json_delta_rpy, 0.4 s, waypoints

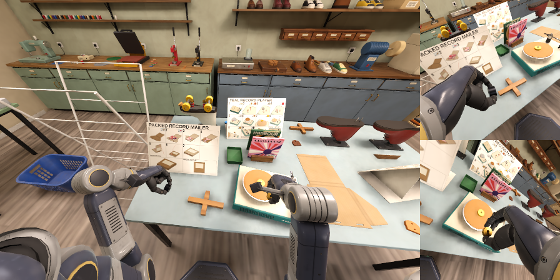R 364 -196 239, 0 0 -100, 98 -21 0, 19, tips 15 29 125, 24 63 126, 6 62 126, -10 43 56, -22 42 51. L 364 195 238, -10 -41 -90, -97 23 1, 9, tips 15 -31 124, 15 -65 125, 7 -45 63, -10 -43 55, -22 -42 50. Base. Camera 114 9 737, 73 6 -69, 8 -100 0

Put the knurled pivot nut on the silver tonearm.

{"right": {"position": {"x": 0.2, "y": -0.6, "z": -0.1}, "rotation": {"roll": 0.1, "pitch": 0.0, "yaw": 0.0}, "grip": 0.03, "thumb": {"thumb_x": 0.9, "thumb_y": 13.6, "thumb_z": -3.3}, "index": {"index_x": -1.4, "index_y": -7.8, "index_z": -2.2}, "middle": {"middle_x": -0.2, "middle_y": -5.2, "middle_z": -2.0}, "ring": {"ring_x": -0.5, "ring_y": -0.4, "ring_z": -0.4}, "little": {"little_x": 0.4, "little_y": 0.0, "little_z": -0.1}}, "left": {"position": {"x": 0.2, "y": -0.6, "z": 0.3}, "rotation": {"roll": 0.1, "pitch": 0.0, "yaw": 0.0}, "grip": 0.00, "thumb": {"thumb_x": 1.7, "thumb_y": -17.9, "thumb_z": -5.9}, "index": {"index_x": 3.4, "index_y": 17.5, "index_z": -6.2}, "middle": {"middle_x": 0.0, "middle_y": 0.5, "middle_z": 0.7}, "ring": {"ring_x": -0.1, "ring_y": 0.2, "ring_z": 0.1}, "little": {"little_x": 0.5, "little_y": 0.4, "little_z": 0.4}}, "base": {"forward": 42.0, "left": -113.5, "turn_left": -0.1}}
